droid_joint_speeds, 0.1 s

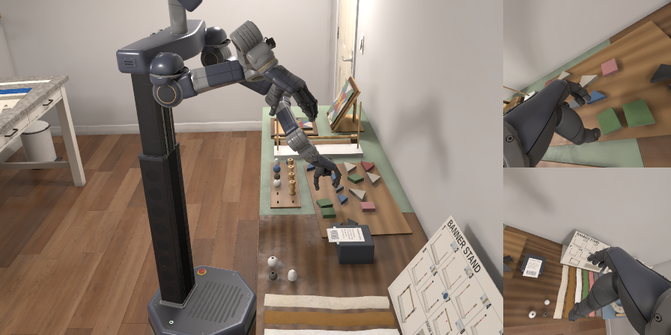R joints -8 107 63 75 -64 -101 -55, 545 -405 536, 3 0 -100, 100 -9 3, 96, tips 15 -12 123, 21 106 124, 4 106 125, -13 107 122, -28 104 102. L joints -4 60 -87 53 26 -80 102, 582 6 90, 0 1 -100, -83 -56 0, 57, tips 15 -11 124, 24 -83 125, 6 -83 125, -10 -41 66, -21 -39 59. Torso joints 757. Base. Camera 823 -1611 1009, -28 84 -46, 95 30 -4

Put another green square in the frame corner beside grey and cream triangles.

[0.00, 0.01, 0.00, -0.01, 0.00, 0.00, 0.01, 0.00, 0.000, 0.000, 0.000, 0.000, 0.000, 0.000, 0.000, 0.000, 0.000, 0.000, 0.000, 0.000, 0.000, 0.000, 0.000, -0.26, -0.16, 0.05, -0.46, -0.08, 0.31, 0.06, 0.41, 0.000, 0.000, 0.000, 0.000, 0.000, 0.000, 0.000, 0.000, 0.000, 0.000, 0.000, 0.000, 0.000, 0.000, 0.000, -0.004, 0.000, 0.000, 0.00]
